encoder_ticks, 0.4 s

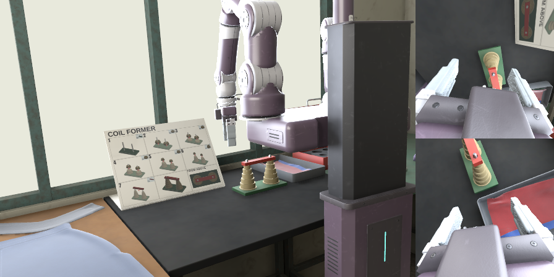R joints 26 52 3 128 -106 -42 -4, 338 -165 149, 6 68 -73, 99 -11 -2, 93. L joints -5 -6 52 111 3 22 73, 321 164 212, 0 -2 -100, 94 -33 1, 94. Torso joints 786. Base. Camera -832 747 460, 90 -39 -18, -41 -91 -7
2339,2645,2087,3506,842,1575,2001,93,1996,1985,2634,3313,2078,2303,2878,94,786,0,0,2048

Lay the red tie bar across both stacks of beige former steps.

2339,2646,2088,3506,844,1576,1998,93,2182,1973,2635,3333,2056,2293,2550,94,786,0,0,2048
